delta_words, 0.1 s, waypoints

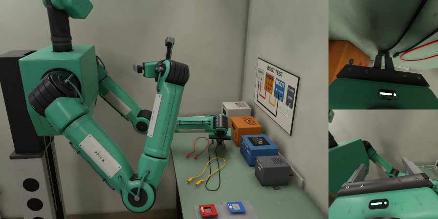R -51 211 1038, -37 7 93, 93 1 37, 110. L 284 694 1391, 14 74 66, -98 1 20, 9. Base. Camera 1530, -1 34 94, 100 2 0

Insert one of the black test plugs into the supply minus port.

R right 0 tipaway 0 L up 6 tipaway 0 close 9 B500500500
